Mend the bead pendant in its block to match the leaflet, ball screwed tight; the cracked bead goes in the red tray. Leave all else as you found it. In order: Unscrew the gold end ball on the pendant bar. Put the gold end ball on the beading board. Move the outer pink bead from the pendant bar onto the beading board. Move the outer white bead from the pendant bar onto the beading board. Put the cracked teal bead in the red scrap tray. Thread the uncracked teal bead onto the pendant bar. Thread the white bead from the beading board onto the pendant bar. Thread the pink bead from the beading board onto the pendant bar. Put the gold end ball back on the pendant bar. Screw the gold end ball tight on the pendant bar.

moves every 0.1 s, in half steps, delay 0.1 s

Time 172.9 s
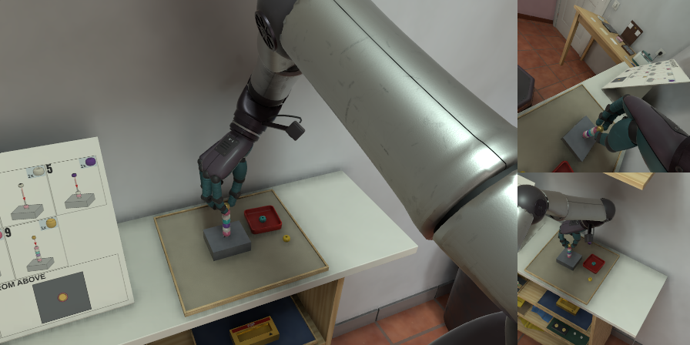C535 R488625409500600500423500436008t515534625i524557626m507557626r490540566l478539559e513522358

R502498499500524500500t502521493i498494497m499491496r500500497
R502498499500548500500t501516495m500493497l501501497
R501498497500572500500r500500497
R501498497500586500500t502514495r500500497l501500498
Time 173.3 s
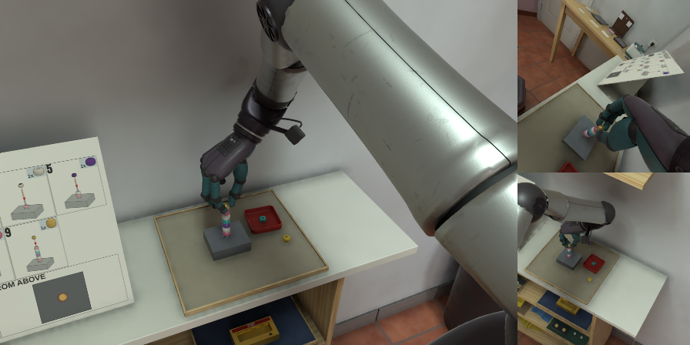C535 R488625409500600500413500450004t514537624i524558625m506556625r490540563l479540557e513520358

R500498500500594500500t504515495l500500498e505438473
R500498500500596500500i499495498m499492496r500500497l500500498
R500496500500590500500
R499498498500576500500t507517494i498493497r500501497l500501498
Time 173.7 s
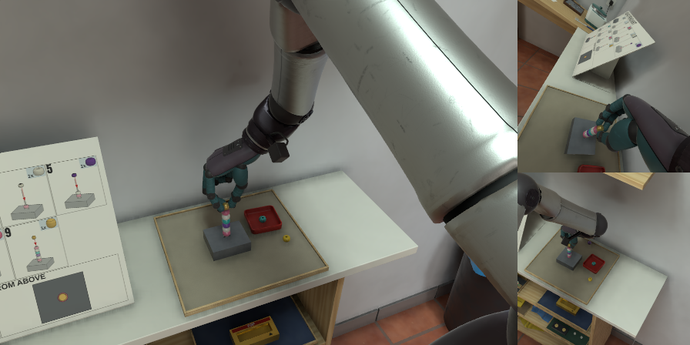C535 R488625409500600500400500503004t512537624i524557625m506555625r490540560l479540554e514510353

R499496498500550500500t508519493i498492497l500501498
Rt509520493i498491497m500493497l500501498
Rt510520493m500495498r499501498l500501498
Ri497489496
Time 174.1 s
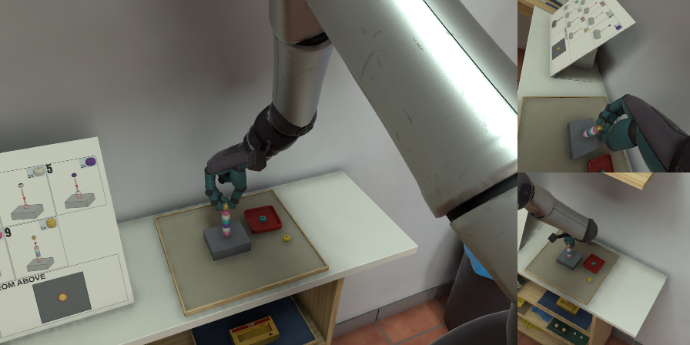C535 R488625409500600499405500532001t511539624i524558625m506552624r491541557l479541552e513504350

R497498499r499501499
R497498499t508514495i498491497m500498499
Rt503505499i500497499m500500499
Rt500499500i501501500m500502500
Rt500497500i500504500m500504501
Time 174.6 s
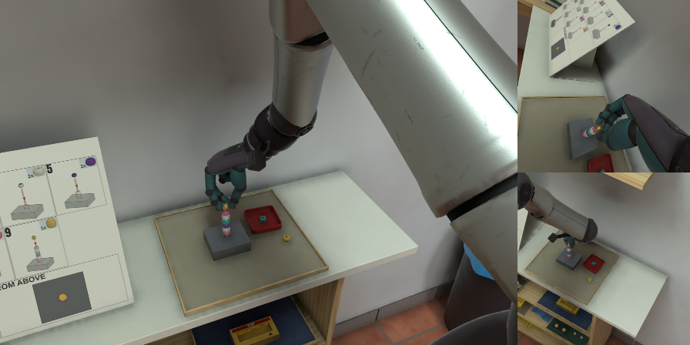C535 R488625409500600499405500532001t511538624i525558625m506551623r490542556l478542551e513504349

Rt500496500i500506500m500506501
Rt503492500i499508500m500513502r500499504l500500503
Rt504492499i499503500l500499503
Rt505493499r500499507l501498506
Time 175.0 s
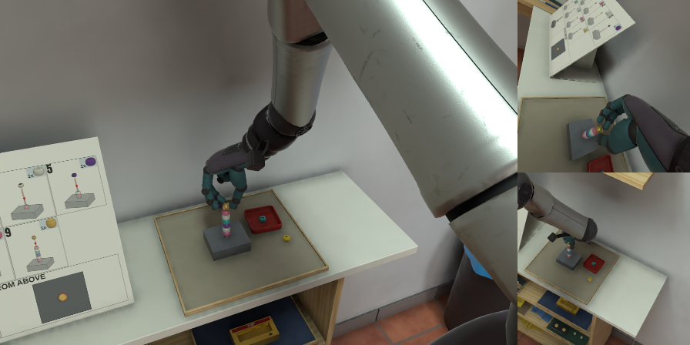C535 R487625409500600500405500531016t512531624i524565625m506560624r490541558l478541552e513504349

Rt502498500
Rt501501501r500499504l500500503
Rr500500502l500500502
Rr500500502
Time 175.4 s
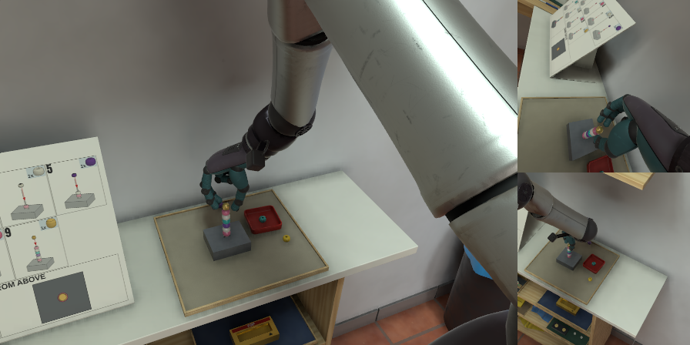C535 R487625409500600500405500531022t515528624i524565625m506565625r490540564l478540557e513504349

Rl501499502
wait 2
R504498498502474499500
R504498498502446499500
R505500497500418500500
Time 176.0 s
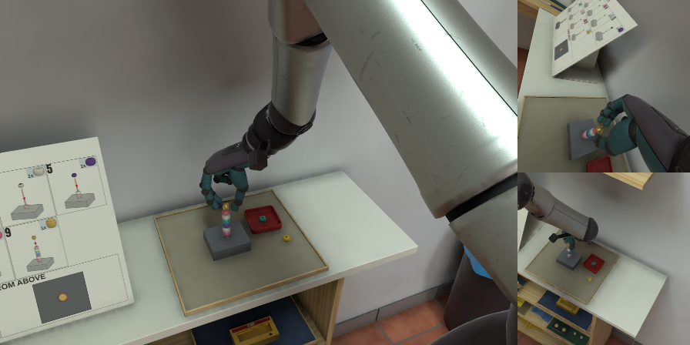C535 R488625409500600500403500524021t515529625i524565625m506565625r490540566l479539560e513505350

R504500498500404500500
R503500496498396501500
R504498498500394500500t500506500i500495500m500496500
R504498498498404501500
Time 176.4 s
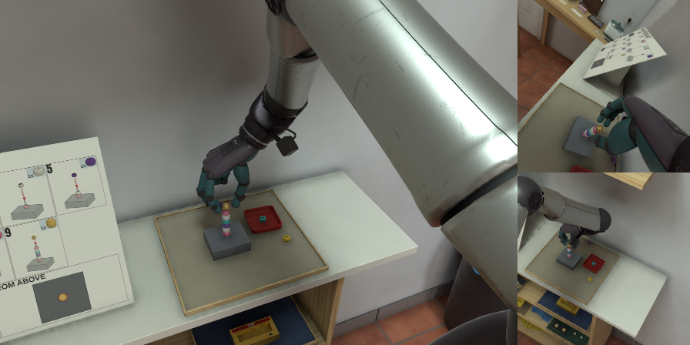C535 R488625409500600501406500467021t515529625i524564625m506565625r490540566l479539560e514513355

R501498497500418500500t500506500i500495500m500496500
R501500497500448500500t500506500i500495500m500496500
R501500497500474500500t500505500i500495500m500496500
Rt499501499i500494499m500496500
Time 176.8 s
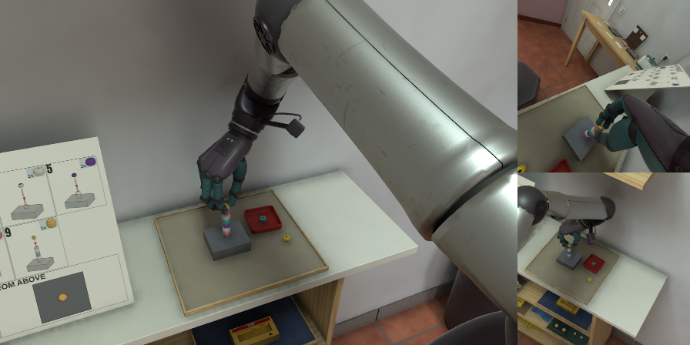C535 R488625409500600501429500429008t516536625i524559626m506559625r490540566l479539560e513524358

Rt500502499i500498499m501500500
Rt501511496i499496498m500497498r500500499l500500499
Rt502519494i498494498m500494497r500500497l500500497
Rt502523492i497490497m499491496
Rt502521492r500500497
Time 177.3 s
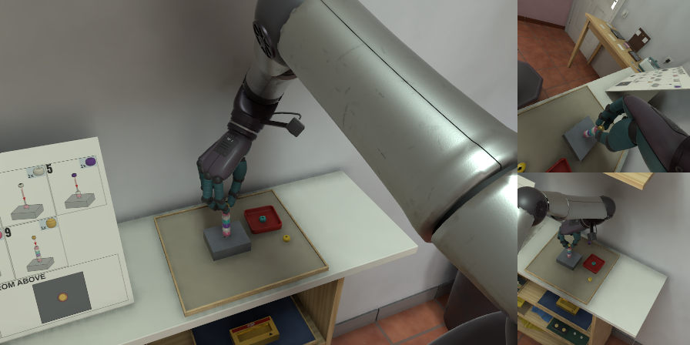C535 R488625409500600500430500428005t515537624i524557625m506558625r490540565l479539558e513525359

Ri498490496r500500497l501501498
R499498498l501501498
Rr500500497l501501498
Rm500491496r500501497l500500498
hold
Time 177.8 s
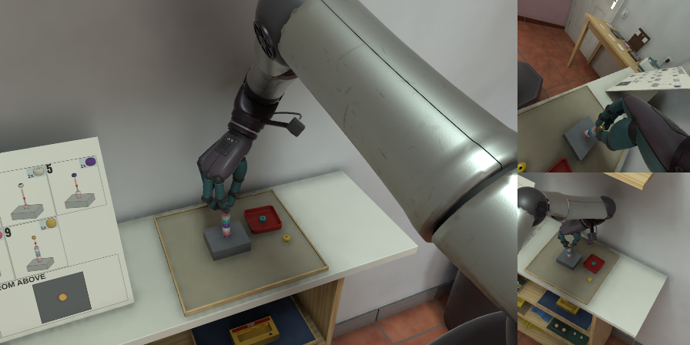C535 R488625409500600500430500428003t515538624i524555625m505558625r490540560l479540554e513525359

R499498498500504500500r500501497l500500498
R501498497500522500500
R500498496500546500500e510464493
R502498495500572500500r500501499l500501499
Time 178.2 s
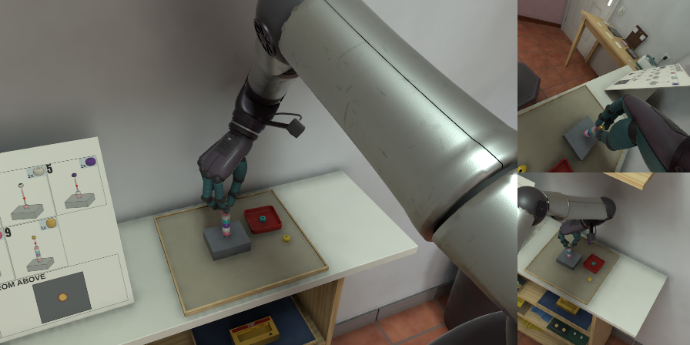C535 R488625409500600500426500433003t515538624i524555625m506558625r490541557l479540552e513524359

R502498495500588500500
R502498495500596500500
R502498495500596500500t507520492i498493497m500490495r500501499l500501499
R500498496500590500500
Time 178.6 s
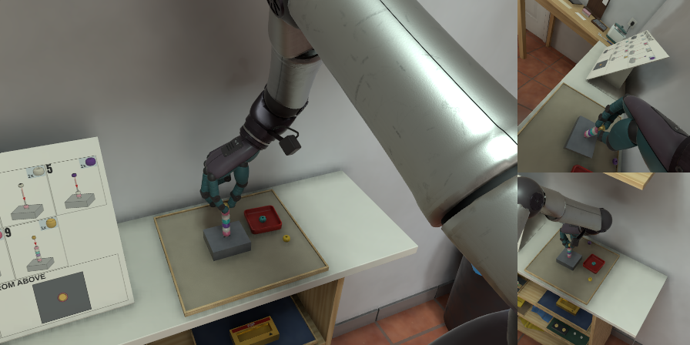C535 R488625408500600500402500478003t511539624i524553624m506559625r490542556l478541551e514514355

R498498496500578500500
R499496498500552500500t511519493i498495498m499488494
hold
Rt513519493i498496499m499487494
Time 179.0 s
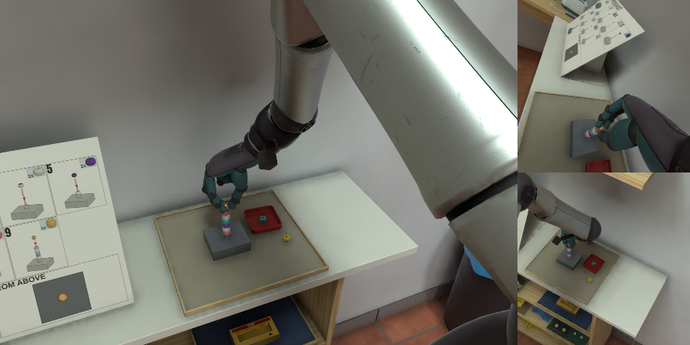C535 R488625408500600499402500519002t509539624i524552624m506560625r490543556l478542551e514506351

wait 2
Rt507510497i499498499m500494497
Rt499500500i500500499m501500500
Rt499498500i500502500m500502500
Rt500496500i500505500m500504500
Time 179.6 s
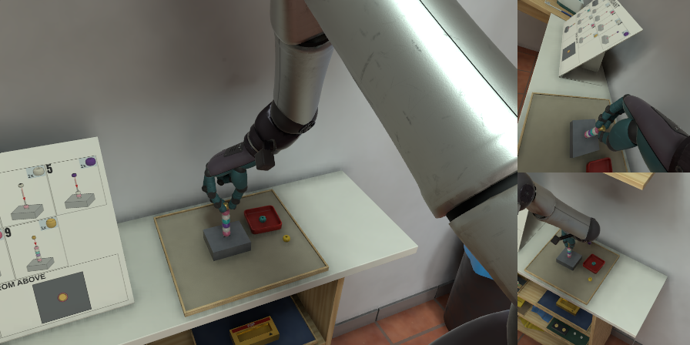C535 R488625408500600499402500521004t509538624i523552624m506561625r490543556l478542551e514505350

R502498499t503489500i501513501m499510500r500499502l500499501
Rt505485500i501518501m500513500r500497503l501497503
Rt505488500i500514501m501506500r500498506l500499504
Rt503495500i499506500r500499504l500499503
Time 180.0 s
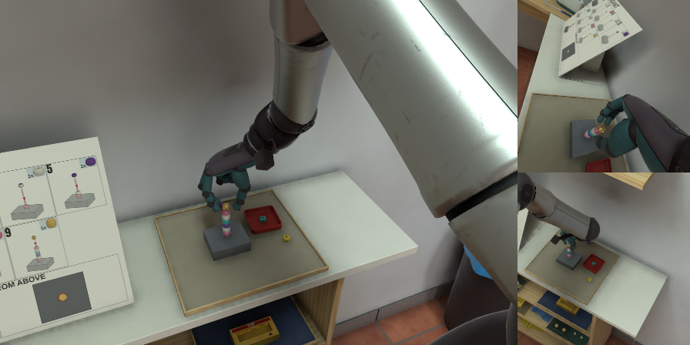C535 R488625408500600500402500521029t512525624i524568625m505572625r490541558l478540553e514505350

Rr500500503l501499506
Rt501501500i500499500m500499500r500500502
R502488499r500500502
R502472499r500500502
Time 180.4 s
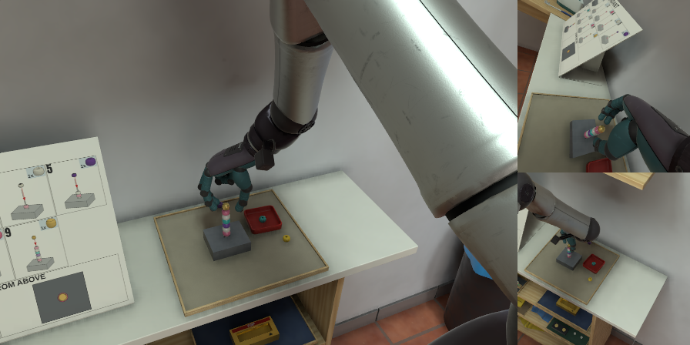C535 R488625408500600500402500521032t515523624i524570625m506571625r490540563l479539559e514505350

R502452495503502501500r500500502
R505438488506504504500r500500502
R512436479512508510500t500490500i500510500m500510500r500500502
R522444464519514515500
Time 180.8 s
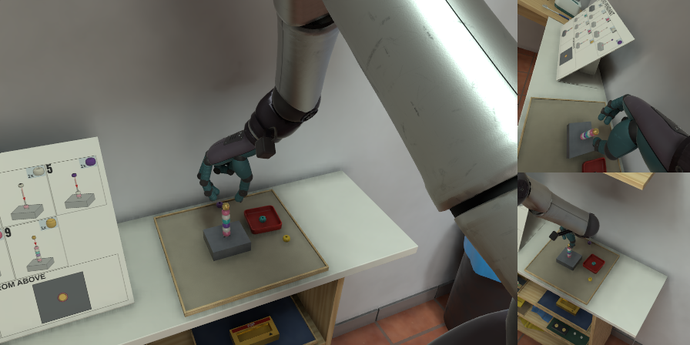C535 R488617407499600502403498522032t515523624i524570625m506571625r490540565l479539559e514500347

R528456453526520521500
R530460445529524523500
R531464442529526523500
R531464442529526523500
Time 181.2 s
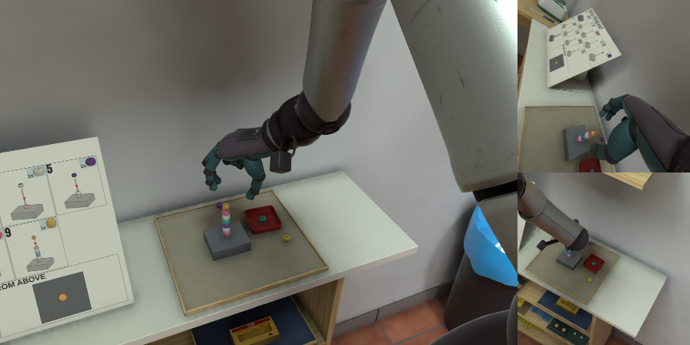C535 R492608400487598518407482532051t515514624i524580625m506580625r490540566l479539559e522489341

R530466445529524522500
R530466447529524522500
R527470455525520519500
R521478465520516513500
